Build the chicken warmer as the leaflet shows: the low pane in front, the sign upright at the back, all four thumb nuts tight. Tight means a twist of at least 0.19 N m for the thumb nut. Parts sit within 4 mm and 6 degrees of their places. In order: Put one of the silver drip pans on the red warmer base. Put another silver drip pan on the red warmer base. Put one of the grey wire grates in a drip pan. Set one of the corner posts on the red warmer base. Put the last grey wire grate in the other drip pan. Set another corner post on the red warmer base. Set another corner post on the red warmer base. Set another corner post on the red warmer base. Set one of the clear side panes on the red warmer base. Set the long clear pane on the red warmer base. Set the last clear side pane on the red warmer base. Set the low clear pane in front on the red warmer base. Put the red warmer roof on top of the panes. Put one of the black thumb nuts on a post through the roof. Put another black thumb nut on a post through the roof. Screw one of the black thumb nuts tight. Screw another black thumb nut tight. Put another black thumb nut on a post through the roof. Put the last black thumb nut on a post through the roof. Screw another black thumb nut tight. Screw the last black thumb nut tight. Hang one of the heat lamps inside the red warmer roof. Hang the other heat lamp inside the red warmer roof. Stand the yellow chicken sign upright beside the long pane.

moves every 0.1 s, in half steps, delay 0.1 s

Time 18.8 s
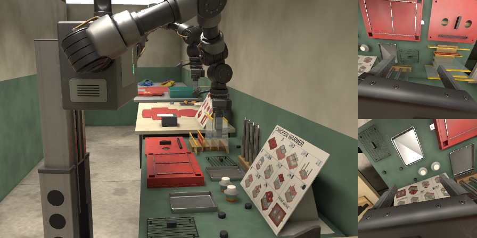C511 R538571547500600500507500600110e521457504 L524551672500600500507500600110e473452692

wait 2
L497502503
L493506508498498499500
L489510513496496499500
L486516516494496498500
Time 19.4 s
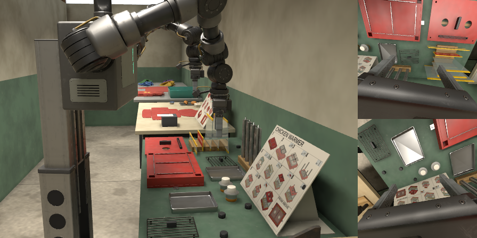C511 R538571547500600500507500600110e521458504 L523552674500600499505501600110e470454694

L483522519495496496500
L476528519494496498500e466532524
L475536517492496497500e466538524
L475544510491496497500e463550527
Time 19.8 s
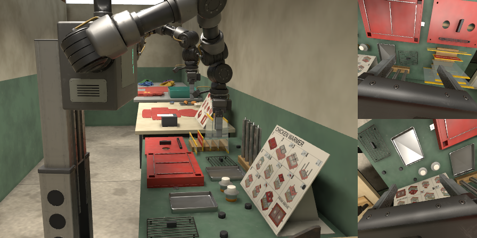C511 R538571547500600500507500600110e521458504 L518558678503600494502506600110e463461699

L474552501488498498500e467562528
L475562493485500499500e471574528
L477570481484504498500e477580524
L482574466484508498500e484588520
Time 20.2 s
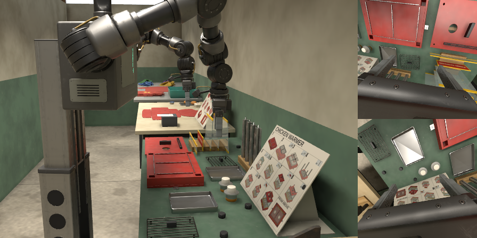C511 R538571547500600500507500600110e521458504 L513571676504598483503517599110e457476705

L488576449484510498500e497596514
L494578434484516498500e509598510
L501578420482522498500
L507572407484526497500e538598494
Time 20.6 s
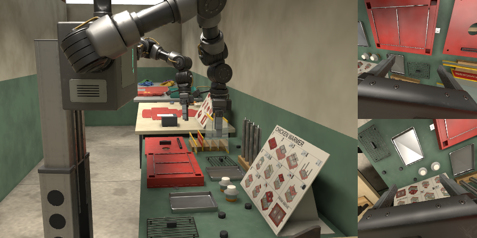C511 R538571547500600500507500600110e521457504 L512588663503595470515530594110e459497707

L512566400486530497500e550590486
L519556392487536495500e567578477
L519548392491540495500e576568470
L521538393494542492500e585556462
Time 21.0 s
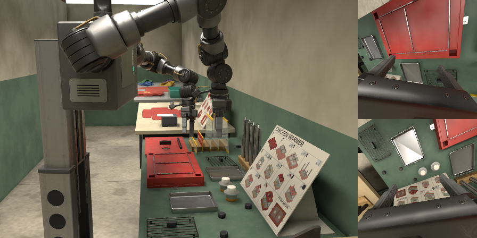C511 R538571547500600500507500600110e521457504 L515600641496592461539537584110e472515702

L520530401497544490500e589540457
L521522410501546490500e593526452
L521516423506548489500e595512447
L523510434508548488500e594498444
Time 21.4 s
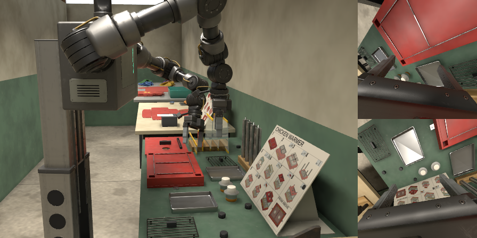C511 R538571547500600500507500600110e521457504 L519606621490593464568533566110e492521692

L527504448511546487500e587484446
L528500463514544486500e581476444
L528498476516542484500e574464446
L529494485518538485500e568460446
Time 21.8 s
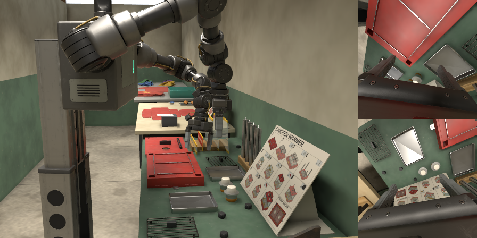C511 R538571547500600500507500600110e521458504 L525607613490597477589519542110e510516680

L530490494517534487500e559458449
L530490500519530488500e550458454
L530490506517526489500e541462457
L527488507514522490500e532464463
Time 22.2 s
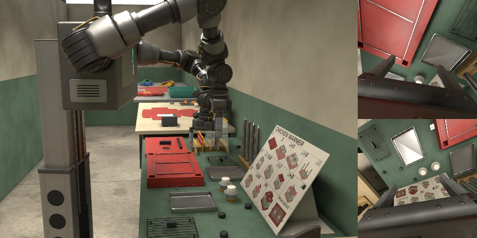C511 R538571547500600500507500600110e521458504 L532605612495600491597506522110e521508670

L523488508513518492500e525468471
L516490508511514493500e519476477
L513494507508508496500
L505496504505504498500
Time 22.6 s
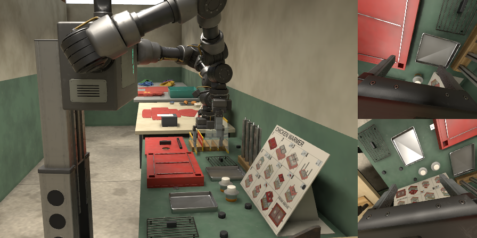C511 R538571547500600500507500600110e521458504 L536603614500600499599500512110e525502666

L502498501
hold
hold
R488508498500508500460e510512491 L498522499497500501460
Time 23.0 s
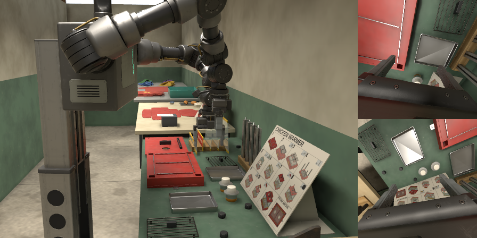C511 R538571547500600500507500600110e521458504 L536602614500600501599500511110e525502665

R475518493500518500460e517526481 L498546499497500501460
R463530491500528500460e521536478 L500570500500500500460
R455536490500534500460e523548476 L501580498500500500460
R448540490500536500460e521548484 L498568499500500500460
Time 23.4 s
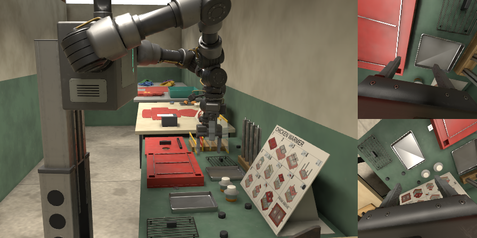C511 R531577546500600500525500597072e525465500 L536616614499600500599501511070e525511663

R448540490500538500460 L500544500500500500460
R448540490500538500465 L500522500498500499460
R446540489500538500500 L498508499498500499460
R448542490500538500500 L498502499501500498473
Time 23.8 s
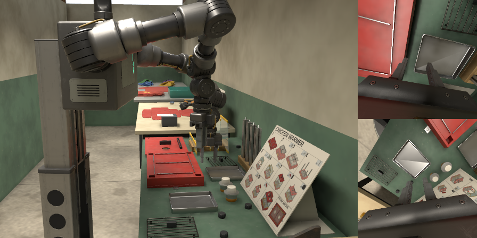C511 R520585544500600500551500586022e528474499 L536622614499600499599501511034e525516662

R451544489500538500500e515562495
R451544489500536500500e513568494
R453544490500536500500e508562501
R454546492500538500500e506572500
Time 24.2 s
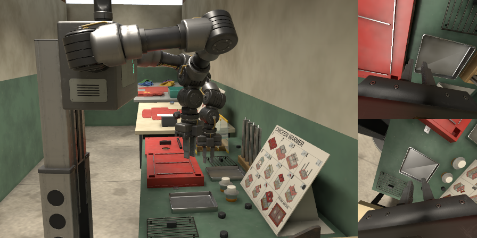C511 R509595542500600500573500569022e530487499 L536623614500600500599500511022e525516662

R456548493500538500500e505576498
R457552491500538500500
R461552490500538500500
R465554492500538500500e494578498 L500500500
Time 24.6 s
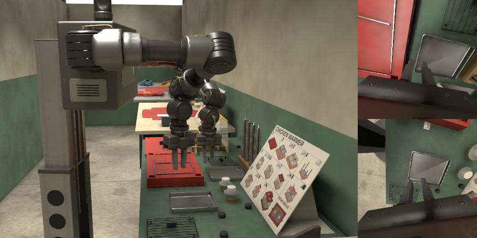C511 R500606540500600500589500545022e530502499 L536622614500600500599500511022e525516662

R468556495500536500500e492584493
R472558494500536500500e489576494
R479554495500534500500e487566495
R489542496500528500500e488552492
